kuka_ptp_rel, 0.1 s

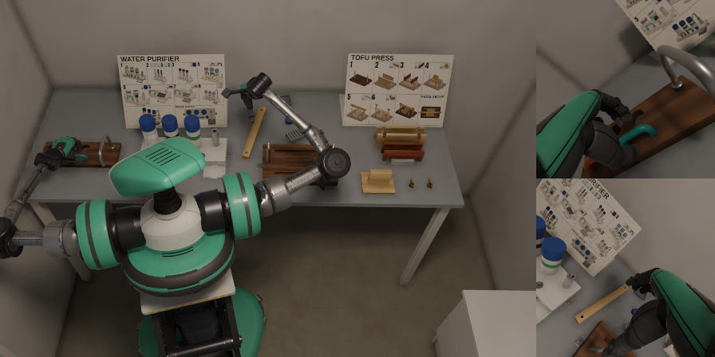R joints 96 81 -56 120 -98 88 -144, 462 -317 306, 0 0 -100, 100 1 0, 96, tips 15 -12 123, 21 106 124, 4 106 125, -13 107 122, -28 104 102. L joints 59 72 -61 98 63 -28 18, 610 332 63, 30 -8 -95, -92 25 -31, 35, tips 15 -21 125, 24 -71 126, 6 -70 125, -10 -41 66, -22 -39 59. Torso joints 216. Base. Camera -725 -74 1533, 57 -15 -80, -25 -97 1

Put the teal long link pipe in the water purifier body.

L: GRIP(27.3)
L: SET_thumb({thumb_x 0.0, thumb_y 1.2, thumb_z 0.0})
L: SET_index({index_x -0.9, index_y 0.6, index_z 0.1})
